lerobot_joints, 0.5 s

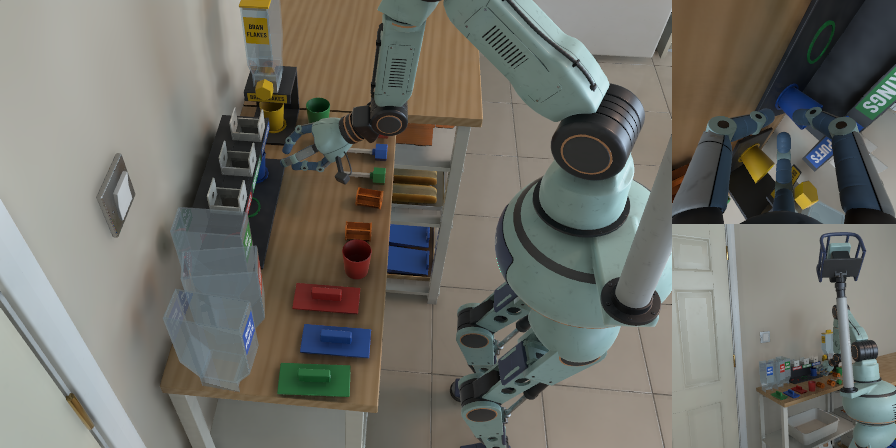R joints 25 43 126 -29 -50 6, 525 -165 882, 81 0 -59, 59 0 81, 26, tips 0 -21 147, 18 10 146, -18 10 147. Torso joints 302. Base. Camera 317 843 1878, 7 -64 -76, -99 -10 -1
{"j1.pos": 25.2, "j2.pos": 43.1, "j3.pos": 126.1, "j4.pos": -28.5, "j5.pos": -50.2, "j6.pos": 5.9, "grip.pos": 18, "thumb_x.pos": 0.0, "thumb_y.pos": -21.3, "thumb_z.pos": 146.6, "index_x.pos": 17.6, "index_y.pos": 10.0, "index_z.pos": 146.2, "middle_x.pos": -18.3, "middle_y.pos": 10.3, "middle_z.pos": 146.8, "t1.pos": 302.4, "forward.pos": 0.0, "left.pos": 0.0, "turn_left.pos": 0.0}

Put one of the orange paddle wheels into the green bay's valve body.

{"j1.pos": 20.6, "j2.pos": 29.1, "j3.pos": 132.1, "j4.pos": -34.0, "j5.pos": -28.5, "j6.pos": 12.0, "grip.pos": 4, "thumb_x.pos": 0.0, "thumb_y.pos": -10.5, "thumb_z.pos": 144.6, "index_x.pos": 7.3, "index_y.pos": 4.3, "index_z.pos": 143.3, "middle_x.pos": -6.1, "middle_y.pos": 3.5, "middle_z.pos": 142.9, "t1.pos": 302.4, "forward.pos": -0.1, "left.pos": 0.1, "turn_left.pos": 0.0}
